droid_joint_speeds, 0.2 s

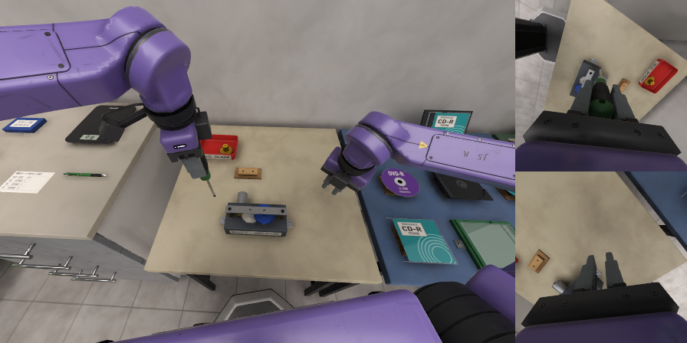R joints 147 73 45 138 68 99 76, 382 -251 141, 18 -1 -98, -72 -69 -12, 20. L joints 146 32 65 110 102 98 131, 398 75 271, 7 -1 -100, 99 9 7, 35. Torso joints 666. Base. Head -8 52. Camera 125 -11 575, 61 -9 -79, -15 -99 0

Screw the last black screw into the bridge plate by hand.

[0.45, 0.88, -0.31, -0.02, -0.76, 0.58, -2.41, 0.79, -0.11, -0.30, 0.05, -0.09, 0.21, -0.14, 1.32, 0.73, 0.000, 0.000, 0.000, 0.00, 0.00, 0.00]
